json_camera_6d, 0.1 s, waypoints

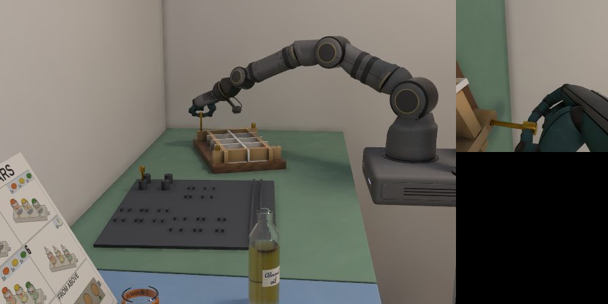R -92 -117 2109, -18 58 80, -98 -7 -17, 4, tips 15 26 90, 16 48 92, 5 37 54. Base. Camera 1370, -1 -97 -25
{"arm": {"position": [-0.092, -0.117, 2.109], "rotation": [0.039, 0.814, -0.579, -0.982, -0.074, -0.171], "gripper": 0.004, "thumb": [0.015, 0.026, 0.090], "index": [0.016, 0.048, 0.092], "middle": [0.005, 0.037, 0.054]}, "base": [0.000, 0.000, 0.000]}

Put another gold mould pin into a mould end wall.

{"arm": {"position": [-0.092, -0.103, 2.113], "rotation": [0.045, 0.818, -0.574, -0.983, -0.067, -0.172], "gripper": 0.000, "thumb": [0.015, 0.030, 0.088], "index": [0.016, 0.045, 0.090], "middle": [0.005, 0.038, 0.054]}, "base": [0.000, 0.000, 0.000]}
